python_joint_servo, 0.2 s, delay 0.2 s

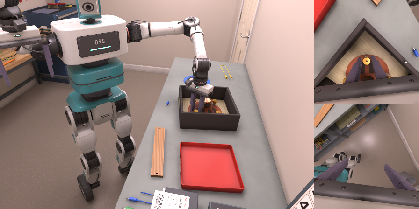R joints -2 119 36 116 -48 103 -138, 297 -325 360, 0 0 -100, 0 -100 0, 128. L joints 104 56 -121 94 -83 70 136, 479 346 55, 0 0 -100, -98 -21 0, 35. Torso joints 402. Base. Camera 1123 -366 717, -68 49 -55, 57 82 2
right.servo_j([-0.027, 2.083, 0.632, 2.028, -0.830, 1.798, -2.416])
right.gripper.move(0.128)
left.servo_j([1.823, 0.980, -2.120, 1.636, -1.446, 1.225, 2.380])
left.gripper.move(0.035)
torso.move(0.402)
base.move(0.000, 0.000, 0.000)

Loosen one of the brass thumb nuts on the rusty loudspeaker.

right.servo_j([-0.027, 2.085, 0.633, 2.025, -0.829, 1.800, -2.417])
left.servo_j([1.818, 0.981, -2.108, 1.632, -1.446, 1.235, 1.416])
torso.move(0.401)
